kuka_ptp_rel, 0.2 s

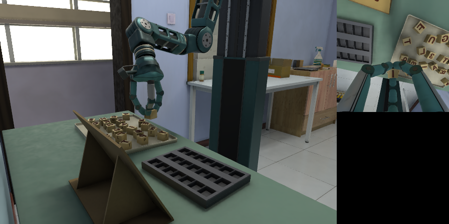R joints 4 13 90 37 -88 113, 482 36 133, 0 -1 -100, -40 -92 1, 21, tips 0 -9 151, 8 5 152, -32 19 153. Torso joints 811. Base. Camera 960 600 332, -69 -68 -27, -70 71 1

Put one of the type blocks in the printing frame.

PTP_REL {A1 -7.59, A2 3.87, A3 -3.35, A4 -3.02, A5 4.75, A6 8.68}
GRIP(6.0)
